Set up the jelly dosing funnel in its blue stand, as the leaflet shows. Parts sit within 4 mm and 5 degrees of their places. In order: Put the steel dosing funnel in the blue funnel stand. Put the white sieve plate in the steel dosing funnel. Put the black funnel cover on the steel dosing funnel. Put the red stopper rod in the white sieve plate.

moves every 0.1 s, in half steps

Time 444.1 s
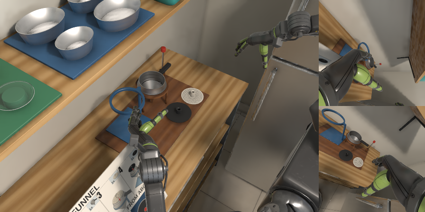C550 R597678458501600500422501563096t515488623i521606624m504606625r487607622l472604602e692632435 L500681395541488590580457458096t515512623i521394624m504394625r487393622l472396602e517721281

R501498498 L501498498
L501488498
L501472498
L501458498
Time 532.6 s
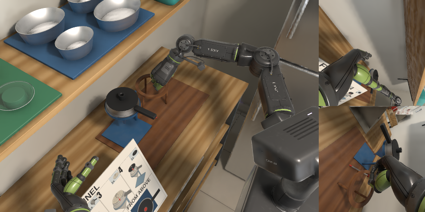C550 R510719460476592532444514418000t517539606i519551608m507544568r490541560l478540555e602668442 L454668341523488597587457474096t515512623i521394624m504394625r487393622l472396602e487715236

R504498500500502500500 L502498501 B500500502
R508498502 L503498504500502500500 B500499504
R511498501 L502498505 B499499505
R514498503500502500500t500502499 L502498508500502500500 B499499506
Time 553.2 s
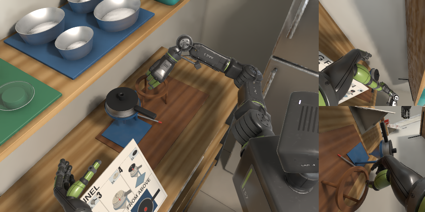C550 R505720464456587522456500410022t515521624i515573625m506544574r490540566l478539560e603698450 L458669338522489597587457475096t515512623i521394624m504394625r487393622l472396602e527706250

B467529499
B474523499
B486512500
hold
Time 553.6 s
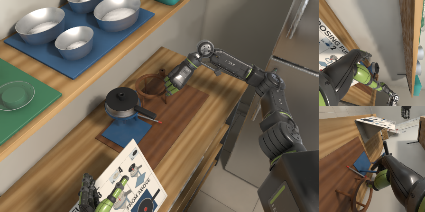C550 R522717454454586523456500410022t515521624i515573625m506544574r490540566l478539560e615698442 L475667327522488597587458475096t515512623i521394624m504394625r487393622l472396602e539705242

hold
hold
hold
hold
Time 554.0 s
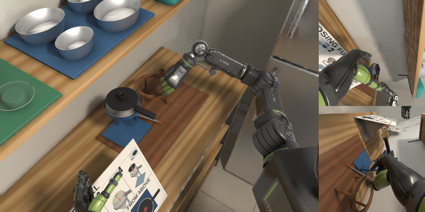C550 R518720456455587522456500410022t515521624i515573625m506544574r490540566l478539560e614698443 L470669330522489597587457475096t515512623i521394624m504394625r487393622l472396602e538705243

hold
hold
hold
hold
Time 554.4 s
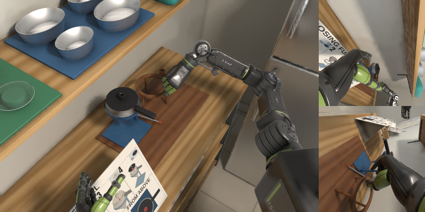C550 R519719455455587522456500410022t515521624i515573625m506544574r490540566l478539560e614698443 L472668329522489597587457475096t515512623i521394624m504394625r487393622l472396602e538705243

R504518489503498505500t500502500i500498500
R506540477506496513500t500505500i500495500
R508566467510494520500e543544474
R506582462511492523500t500504500i500495500e544556467
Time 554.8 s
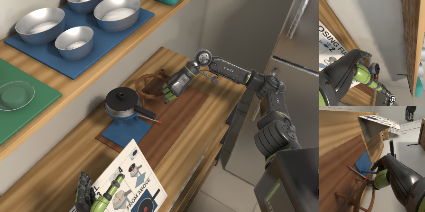C550 R519728451447582524458500409017t515525625i515570625m506544574r490540566l478539560e620703440 L472668329522489597587457475096t515512623i521394624m504394625r487393622l472396602e538705242

R497582466511492523500t500503499e534550470
R489576474508494521500t501510498i502490498m500500498r500500498l501500498e519546475
R483562484506496517500t500503499i501497499m499500500r500500499l501500500e502540481
R479550493505496511500t500507498i501493498m500500498r500500498l500501498e490530489
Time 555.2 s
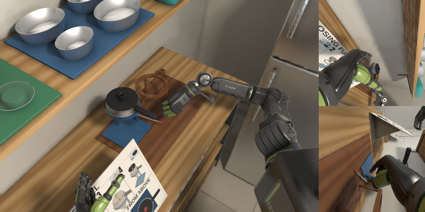C550 R516745446434571527462500407006t516532623i516562624m506544573r490540565l479539559e625713434 L471668329522489597587457475096t515512623i521394624m504394625r487393622l472396602e538706243

R475544499504496507500t499495501i499504501m500500501r500500501l500500501e480522496
R471540501504496507500m500500501e473522500
R472534502503496505500
R479526503502498504500
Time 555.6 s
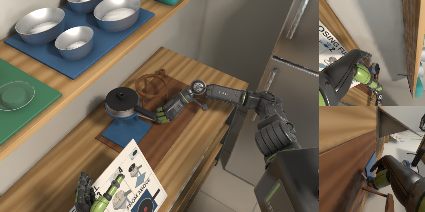C550 R509754446430567526465500406011t515528624i515565625m506544574r490540566l479539560e620718434 L471669329522489597587457475096t515512623i521394624m504394625r487393622l472396602e538706243

R490512503
R499500498501500502500
hold
hold
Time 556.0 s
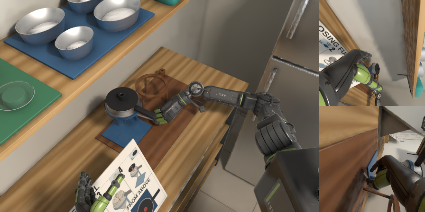C550 R508756447429566526465500406012t515527624i515566625m506544574r490540566l479539560e618718434 L472668329522489597587457475096t515512623i521394624m504394625r487393622l472396602e538706242

hold
R502498499
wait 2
R491504504500498500500t501503500i500499500
R480512510500496500500t501508498i501493498m500500498r500500499l500500499
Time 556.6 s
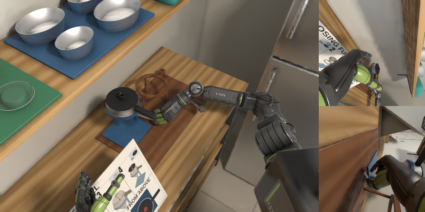C550 R507757447429566526466500406012t515528624i515565625m506544574r490540566l479539560e617718434 L472668329522489597587457475096t515512623i521394624m504394625r487393622l472396602e538706243

R480514510t501503500i500498500m500499500r501500500l501500500
R485512505499498503500t501507498i501493498m500500498r500500498l500500498
R490508503t500499501i500501501m500500501r500500501l500500501
R494508501500500500500t500505499i500495499m500500499r499500499l500501499
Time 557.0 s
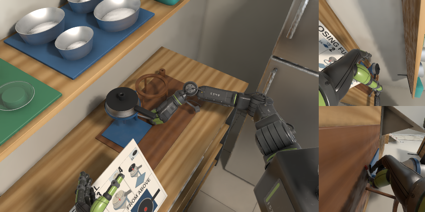C550 R503760449428565524468499405002t516534623i516560624m506543573r490540565l479539559e612720435 L471668329522489597587457475096t515512623i521394624m504394625r487393622l472396602e538706243

Rt499495501i499505501m500500502r500500501l500500501
Ri499504501
hold
hold
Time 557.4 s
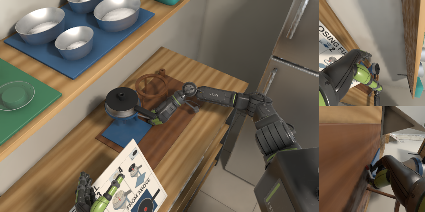C550 R502761449429566524467499405009t515530624i515564625m506544575r490540566l478539559e611720435 L471668329522489597587457475096t515512623i521394624m504394625r487393622l472396602e538706242

Rt500504500i500496500
hold
Ri500495500
Rt500503500i500495500
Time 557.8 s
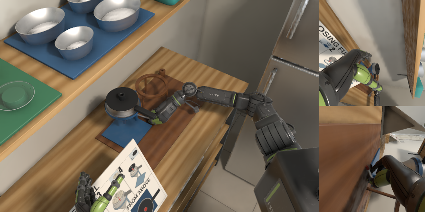C550 R502761449429566524467499405003t515534624i516559625m506544575r490540566l478539559e611720435 L471668329522489597587457475096t515512623i521394624m504394625r487393622l472396602e538706242

Ri501495500
Rt500503501i501495500
R502498499i501494500
Rt500501500i500497499
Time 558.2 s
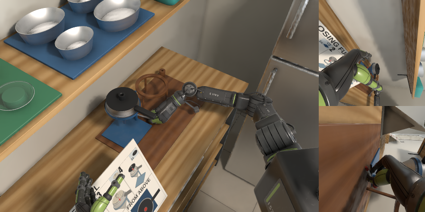C550 R502761449428566524467499405000t515535625i516556627m506544575r490540566l478539559e611720435 L472668329522489597587457475096t515512623i521394624m504394625r487393622l472396602e538706242

Rt501505498i501493497m500500498r500500499l501500499
Rt501508497i501492496m500500497r500500497l501500497
Rt501506498i500498498m500500497
Rt501507498m500500497r500500497l501500497
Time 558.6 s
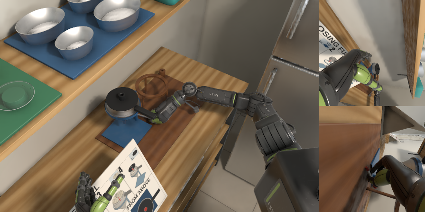C550 R502761449428566524467499405000t515536624i516555626m506544572r490540563l479539557e611720435 L471668329522489597587457475096t515512623i521394624m504394625r487393622l472396602e538706243

Rt501505498m500500497r500500497
Rt501504499m500500497l500501498
Rm500500497r500501498
hold
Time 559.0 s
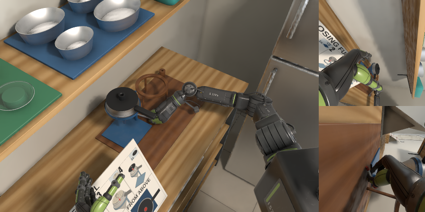C550 R502761449428566524467499405000t515536624i516555625m506544568r490541560l479540554e611720435 L471668329522489597587457475096t515512623i521394624m504394625r487393622l472396602e538706243

R507494496
R515490495501500497500
R525488492498500496500e518498496
R533490490e524504490
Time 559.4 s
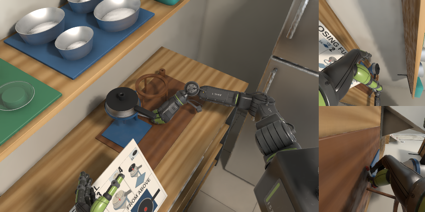C550 R506760448430567524467499406000t515536624i516555625m506544567r491541560l479540554e614719435 L471668329522489597587457475096t515512623i521394624m504394625r487393622l472396602e538706242

R539494490500498500500e530504488
R541498489e532502489
R539496488e532502489
R539496488499500498500e531502487
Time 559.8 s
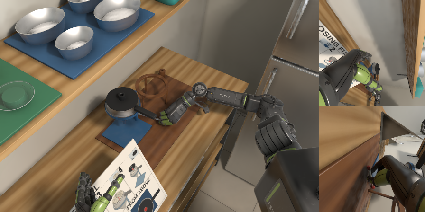C550 R515759446430567523468499405000t516536624i516555625m506544567r491541560l479540554e622720432 L471668329522489597587457475096t515512623i521394624m504394625r487393622l472396602e538706242

R540496487e531502485
R540498487e531498487
R541498489500498500500e534488492
R541496489e536478496
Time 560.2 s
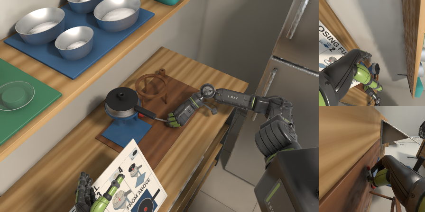C550 R523759444430568523469500405000t516536624i516555625m506544567r491541560l479540554e629719429 L471668329522489597587457475096t515512623i521394624m504394625r487393622l472396602e538706243

R543496488500500500500e539472494
R547498486502502499500e542468490
R548496485500502500500e543468488
R548496485500504500500e542470486
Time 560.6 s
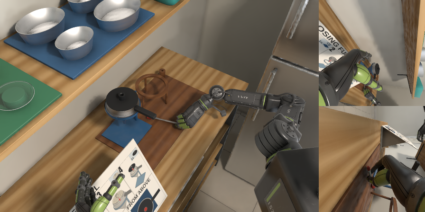C550 R533759441431568524467500405000t516536624i516555625m506544567r491541560l479540554e639712427 L472668329522489597587457475096t515512623i521394624m504394625r487393622l472396602e538705243

R548498485500506500500e543468483
R547498488500508500500e543464483
R541498493500514500500e537464484
R534498497500518500500e533462486
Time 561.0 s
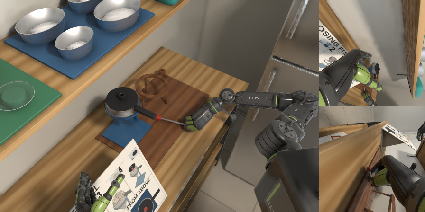C550 R542759440433568530459500409000t516536624i516555625m506544567r491541560l479540554e648704423 L472668329522489597587457475096t515512623i521394624m504394625r487393622l472396602e538706243

R528498498500518500500e526464489
R522500500500518500500e516462497
R519500502500520500500e513456500
R519498502500520500500t500505498r499501499e509460500
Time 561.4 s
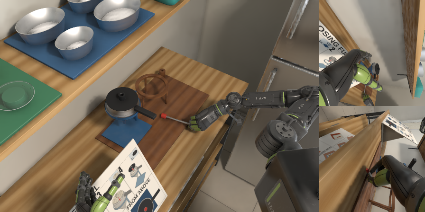C550 R547760440438568539446500416000t515535624i516555625m506544567r490541560l479540554e653695422 L472668329522489597587457475096t515512623i521394624m504394625r487393622l472396602e538705243

R519498502501520502500e510464497
R519498502501520502500e508464498
R519498502500520500500e504466500
R516498501500520500500e504468500
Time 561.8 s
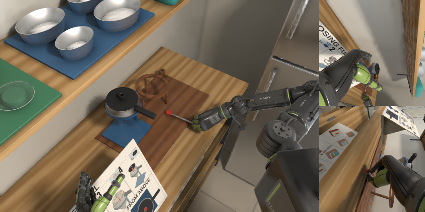C550 R551760442445568548434499425000t515536624i516555625m506544567r490542559l479540554e654687422 L472668329522489597587457475096t515512623i521394624m504394625r487393622l472396602e538705243

R514498502501518502500e501472502
R513498503501518502500e502482499
R511500504502516499500e500490500
R507498501502512499500e501490502
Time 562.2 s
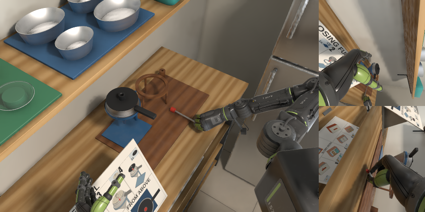C550 R554760443451568555425500434000t514536624i516555625m506544567r490542559l479540554e655682422 L472668329522489597587457475096t515512623i521394624m504394625r487393622l472396602e538705243

R504498500
R504498498
hold
Re498496505
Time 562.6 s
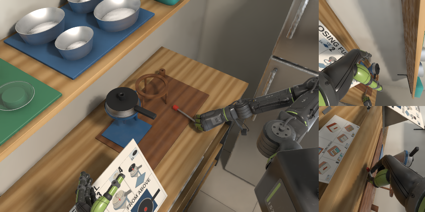C550 R554760443452568556424500435000t515536624i516555625m506544567r490542559l479540554e655681422 L472668329522489597587457475096t515512623i521394624m504394625r487393622l472396602e538705243

hold
hold
Re494492505 Le500500500
hold
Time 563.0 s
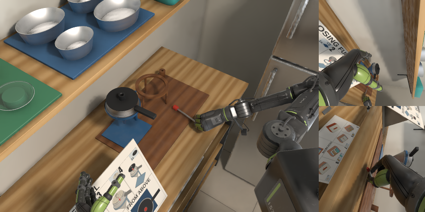C550 R554760443452568556424500435000t515536624i516555625m506544567r490542559l479540554e654680423 L472668329522489597587457475096t515512623i521394624m504394625r487393622l472396602e538705243

hold
L501498497
Re493492508 Le502500499
hold
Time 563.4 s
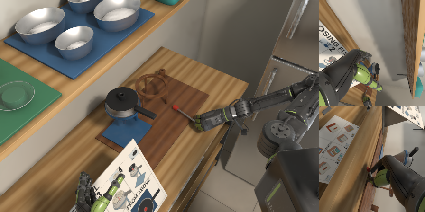C550 R554760443452568556424500435000t515536624i516555625m506544567r490542559l479540554e653679423 L472668329522489597587457475096t515512623i521394624m504394625r487393622l472396602e538705242

hold
Re492492506 Le500500500
hold
Re491486509
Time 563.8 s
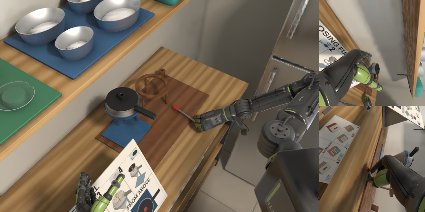C550 R554760443452568556424500435000t515536624i516555625m506544567r490542559l479540554e652677424 L472668329522489597587457475096t515512623i521394624m504394625r487393622l472396602e538705242

hold
Re486484512
Re478482515
R499496498500500500500e475478517
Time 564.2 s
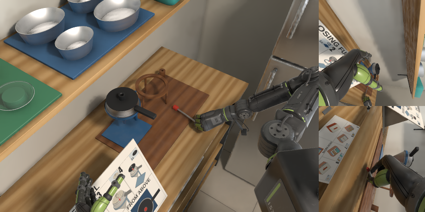C550 R554760443452568556424500435000t515536624i516555625m506544567r490542559l479540554e649674427 L472668329522489597587457475096t515512623i521394624m504394625r487393622l472396602e538705242

Re471474519
Re464470522
Rt502504499e459462525
Re452462526
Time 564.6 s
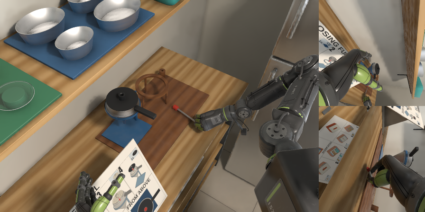C550 R554760443452568556424500435000t515536624i516555625m506544567r490542559l479540554e642667431 L472668329522489597587457475096t515512623i521394624m504394625r487393622l472396602e538705242

Re445464525
Re443464524
Re444464521
Re438470519
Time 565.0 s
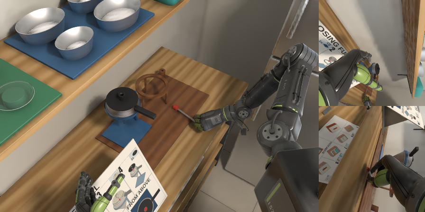C550 R554760443452568556424500435000t516536624i516555625m506544567r490542559l479540554e630659436 L472668329522489597587457475096t515512623i521394624m504394625r487393622l472396602e538705242

Re437474517
Re438478515
Re444482512
Re444486509
